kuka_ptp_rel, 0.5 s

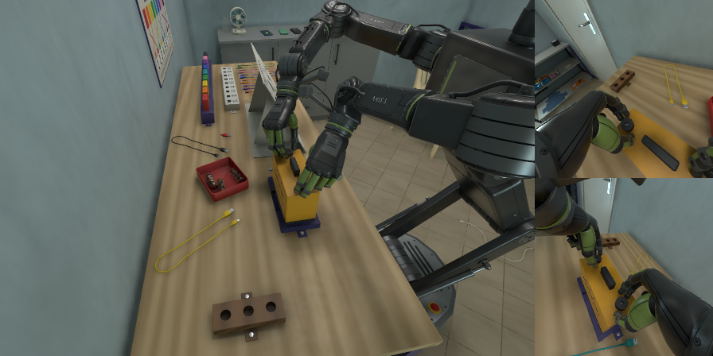R joints 104 41 -111 97 109 -37 14, 510 -69 139, -20 25 -95, 77 63 1, 31, tips 15 24 124, 24 70 125, 6 70 125, -10 41 64, -22 40 58. L joints 104 17 -107 104 68 -98 153, 507 68 139, 26 -15 -96, -48 -88 1, 32, tips 15 -23 124, 23 -70 126, 6 -70 126, -10 -40 66, -22 -39 60. Torso joints 369. Base. Camera 671 503 566, -13 -73 -67, -98 18 0

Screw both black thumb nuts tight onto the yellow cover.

R: PTP_REL {A1 0.09, A2 -0.03, A3 -0.16, A4 -0.08, A5 -0.23, A6 0.16, A7 0.59}
R: GRIP(18.5)
R: SET_thumb({thumb_x 0.0, thumb_y 3.8, thumb_z 0.0})
R: SET_index({index_x 0.0, index_y -4.5, index_z 0.1})
R: SET_middle({middle_x 0.0, middle_y -5.4, middle_z 0.0})
R: SET_ring({ring_x 0.0, ring_y -0.3, ring_z 1.1})
R: SET_little({little_x 0.1, little_y -0.5, little_z 1.0})
L: PTP_REL {A1 0.09, A2 0.45, A3 -0.16, A4 0.57, A5 -0.68, A6 0.71, A7 -1.20}
L: GRIP(6.4)
L: SET_thumb({thumb_x 1.1, thumb_y -17.8, thumb_z -4.8})
L: SET_index({index_x -1.3, index_y 11.4, index_z -2.8})
L: SET_middle({middle_x -0.4, middle_y 9.0, middle_z -2.8})
L: SET_little({little_x 0.8, little_y -0.1, little_z -2.0})
